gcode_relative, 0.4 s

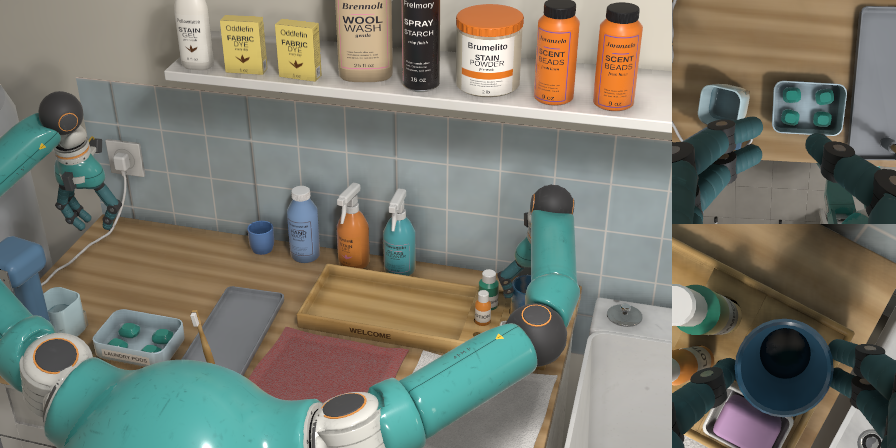R 678 -390 90, 26 15 -95, 50 -87 0, 64, tips 0 -42 146, 12 40 147, -12 39 146. L 436 363 274, 15 0 -99, 0 -100 0, 31, tips 0 25 145, 12 -23 146, -12 -24 147. Base. Camera -925 -591 1258, 79 29 -54, 31 -95 -5

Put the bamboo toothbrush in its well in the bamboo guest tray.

T1 G91 G1 X-16.1 Y27.7 Z57.4 A-0.2 B1.1 C-1.4 S80.2
T1 M100 (thumb) 0.0 -5.6 0.0
T1 M100 (index) 0.0 6.5 -0.1
T1 M100 (middle) 0.0 7.5 -0.1
T2 G91 G1 X0.0 Y0.0 Z0.0 A0.0 B0.0 C0.0 S31.7
